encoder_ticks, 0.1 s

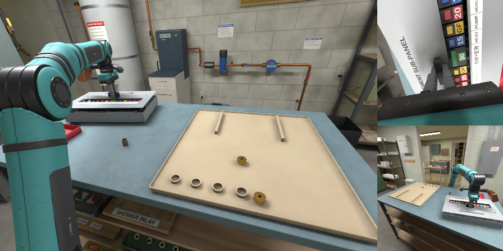R joints -48 23 67 0 89 -75, 620 615 984, 0 0 -100, -84 -54 -1, 14. Base. Camera 191 -280 1268, 66 57 -49, 63 -78 -6
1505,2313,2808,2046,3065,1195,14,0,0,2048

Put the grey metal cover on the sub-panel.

1505,2316,2799,2048,3076,1195,0,0,0,2048
